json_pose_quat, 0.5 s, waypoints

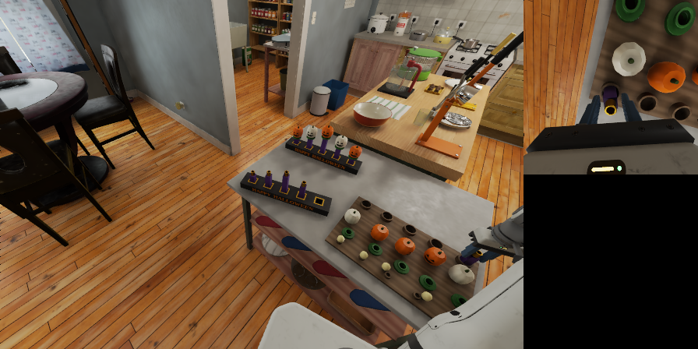R 588 -311 66, 0 0 -100, -12 99 0, 38. Base. Camera -4 187 745, 63 33 -71, 46 -89 0
{"arm": {"position": [0.588, -0.311, 0.066], "rotation": [0.000, -0.059, 0.998, 0.001], "gripper": 0.038}, "base": [0.000, 0.000, 0.000]}

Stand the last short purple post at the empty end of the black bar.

{"arm": {"position": [0.588, -0.311, 0.062], "rotation": [0.001, -0.064, 0.998, 0.000], "gripper": 0.001}}
